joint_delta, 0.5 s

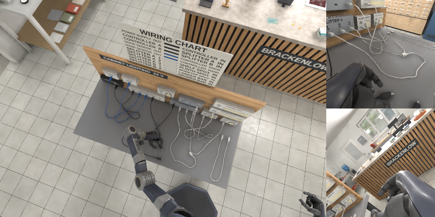R joints 85 28 -22 71 95 -97 2, 398 -444 180, 34 93 -14, 94 -35 0, 18, tips 15 23 124, 15 70 125, 6 43 74, -10 40 66, -22 39 60. L joints 62 56 -42 29 80 -107 -64, 412 438 42, -39 -51 -76, -79 61 0, 19, tips 15 -23 124, 15 -71 125, 7 -43 74, -10 -40 66, -22 -39 59. Torso joints 668. Base. Camera 248 350 1402, 30 10 -95, 34 -94 0

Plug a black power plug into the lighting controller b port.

R500500500500500500500499t500499500i500500500m500500500r500500499l500500500 L493495498495496508493501t500500500i500500500m500500500r500500500l500500499 B500500500
